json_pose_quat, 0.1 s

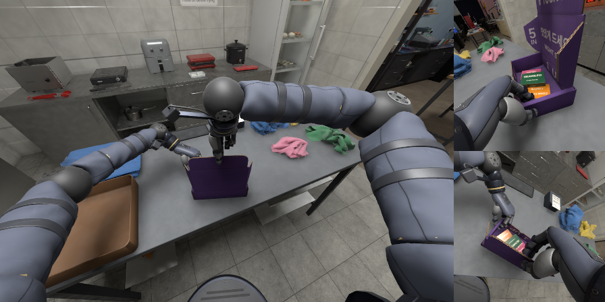R 448 -2 1084, -21 -1 -98, 98 1 -21, 10, tips 15 33 124, 24 58 126, 6 58 125, -10 40 66, -22 39 59. L 547 105 892, -41 -14 -90, -6 99 -12, 8, tips 15 -34 125, 24 -56 127, 6 -58 126, -10 -40 66, -21 -39 60. Base. Camera 132 -5 1417, 71 -5 -70, -7 -100 0
{"right": {"position": [0.448, -0.002, 1.084], "rotation": [0.072, -0.700, -0.706, 0.075], "gripper": 0.010, "thumb": [0.015, 0.033, 0.124], "index": [0.024, 0.058, 0.126], "middle": [0.006, 0.058, 0.125], "ring": [-0.010, 0.040, 0.066], "little": [-0.022, 0.039, 0.059]}, "left": {"position": [0.547, 0.105, 0.892], "rotation": [0.211, 0.016, -0.975, 0.067], "gripper": 0.008, "thumb": [0.015, -0.034, 0.125], "index": [0.024, -0.056, 0.127], "middle": [0.006, -0.058, 0.126], "ring": [-0.010, -0.040, 0.066], "little": [-0.021, -0.039, 0.060]}, "base": [0.000, 0.000, 0.000]}

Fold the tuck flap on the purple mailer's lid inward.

{"right": {"gripper": 0.002, "thumb": [0.015, 0.036, 0.124], "index": [0.024, 0.053, 0.126], "middle": [0.006, 0.053, 0.125], "little": [-0.021, 0.039, 0.059]}, "left": {"gripper": 0.000, "thumb": [0.015, -0.035, 0.125], "index": [0.024, -0.055, 0.125], "middle": [0.006, -0.055, 0.125]}}
